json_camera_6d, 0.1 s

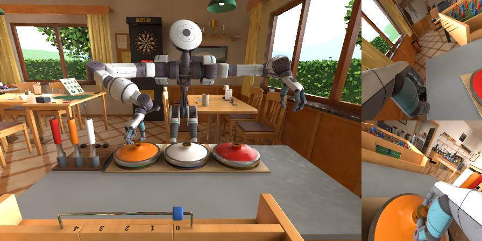R -247 127 956, 6 99 14, -56 15 -81, 24, tips 24 27 133, 25 88 136, 9 56 78. L 606 -77 963, 0 95 30, -35 -28 89, 50, tips 22 -23 153, 30 -93 154, 6 -93 154. Base. Camera 505, 1 -96 -29
{"right": {"position": [-0.247, 0.127, 0.956], "rotation": [0.826, 0.035, -0.562, -0.561, 0.150, -0.814], "gripper": 0.024, "thumb": [0.024, 0.027, 0.133], "index": [0.025, 0.088, 0.136], "middle": [0.009, 0.056, 0.078]}, "left": {"position": [0.606, -0.077, 0.963], "rotation": [-0.937, 0.103, -0.334, -0.349, -0.283, 0.893], "gripper": 0.050, "thumb": [0.022, -0.023, 0.153], "index": [0.030, -0.093, 0.154], "middle": [0.006, -0.093, 0.154]}, "base": [0.000, 0.000, 0.000]}

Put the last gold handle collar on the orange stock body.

{"right": {"position": [-0.242, 0.139, 0.959], "rotation": [0.828, 0.040, -0.559, -0.559, 0.137, -0.818], "gripper": 0.009, "thumb": [0.024, 0.031, 0.132], "index": [0.026, 0.082, 0.134], "middle": [0.009, 0.055, 0.079]}, "left": {"position": [0.606, -0.078, 0.964], "rotation": [-0.937, 0.102, -0.334, -0.349, -0.282, 0.894], "gripper": 0.050, "thumb": [0.022, -0.023, 0.153], "index": [0.030, -0.094, 0.154], "middle": [0.006, -0.094, 0.154]}, "base": [0.000, 0.000, 0.000]}
